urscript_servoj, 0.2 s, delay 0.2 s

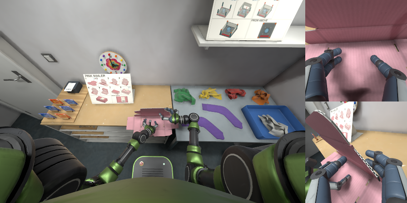R joints 12 -7 93 81 -100 15, 492 -79 940, 61 72 -32, 71 -68 -17, 44, tips 0 -31 145, 12 31 146, -12 28 146. L joints -32 -20 98 34 -25 71, 455 26 822, 80 1 -60, -7 -99 -10, 70, tips 0 44 146, 12 -43 147, -12 -43 147. Torso joints 693. Base. Camera 102 1 1686, 55 1 -83, 1 -100 0
servoj([0.2056, -0.1215, 1.6309, 1.4191, -1.7537, 0.2540]) # right
rq_move(167) # right
set_thumb([0.000, -0.031, 0.145]) # right
set_index([0.012, 0.031, 0.146]) # right
set_middle([-0.012, 0.028, 0.146]) # right
servoj([-0.5597, -0.3431, 1.7087, 0.5965, -0.4290, 1.2418]) # left
rq_move(114) # left
set_thumb([0.000, 0.044, 0.146]) # left
set_index([0.012, -0.043, 0.147]) # left
set_middle([-0.012, -0.043, 0.147]) # left
set_torso([0.693])
set_base([0.000, 0.000, 0.0000])

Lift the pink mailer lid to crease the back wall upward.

servoj([0.2515, -0.1401, 1.6385, 1.3741, -1.7896, 0.1361]) # right
rq_move(169) # right
set_index([0.012, 0.030, 0.146]) # right
set_middle([-0.012, 0.025, 0.146]) # right
servoj([-0.5621, -0.3386, 1.6982, 0.5778, -0.4420, 1.2580]) # left
rq_move(104) # left
set_thumb([0.000, 0.049, 0.146]) # left
set_middle([-0.012, -0.042, 0.147]) # left
set_base([0.000, 0.000, -0.0001])
